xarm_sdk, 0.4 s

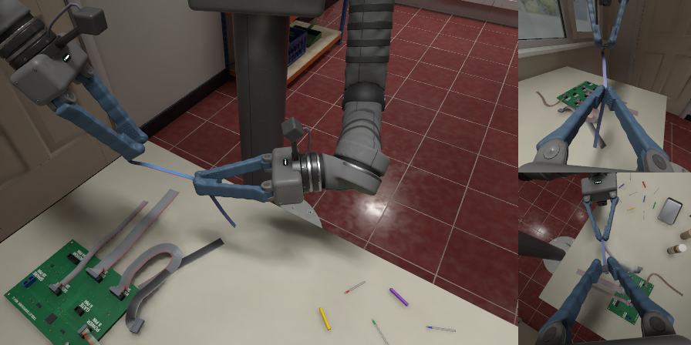R 556 -97 254, -5 50 -87, 97 25 9, 11. L 541 -6 170, 16 -98 -14, -98 -14 -16, 0. Camera 913 159 593, -69 -13 -71, -17 98 -1
right.set_servo_cartesian([555.8, -96.6, 254.4, 174.4, -29.5, 107.1])
right.set_gripper_position(78)
left.set_servo_cartesian([540.5, -5.8, 169.7, -131.6, -77.9, -129.7])
left.set_gripper_position(0)

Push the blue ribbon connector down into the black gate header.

right.set_servo_cartesian([568.7, -108.0, 250.5, 173.7, -24.4, 103.4])
right.set_gripper_position(46)
left.set_servo_cartesian([548.0, 7.0, 217.7, -153.7, -75.7, -104.1])
